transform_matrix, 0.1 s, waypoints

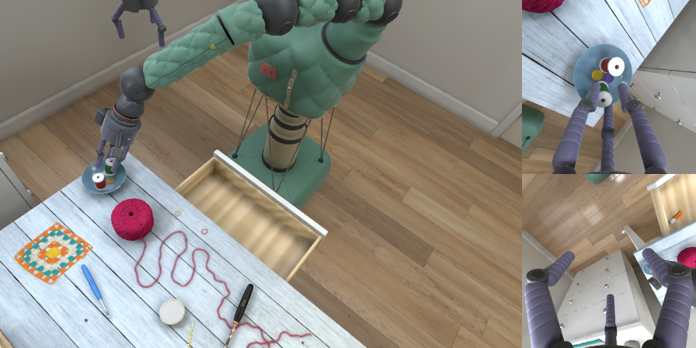R 532 -209 386, 0 0 -100, 0 100 0, 102. L 776 -118 166, 46 -13 -88, 84 -26 48, 32. Camera 1029 463 956, -52 -27 -81, -62 78 13
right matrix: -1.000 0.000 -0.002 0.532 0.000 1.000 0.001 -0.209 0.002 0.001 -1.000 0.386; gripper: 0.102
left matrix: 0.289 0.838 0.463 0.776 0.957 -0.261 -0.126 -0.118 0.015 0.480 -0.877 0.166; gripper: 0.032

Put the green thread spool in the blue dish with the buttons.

right matrix: -1.000 0.000 -0.002 0.533 0.000 1.000 0.000 -0.208 0.002 0.000 -1.000 0.386
left matrix: 0.289 0.842 0.455 0.776 0.957 -0.263 -0.122 -0.119 0.017 0.470 -0.882 0.164; gripper: 0.018
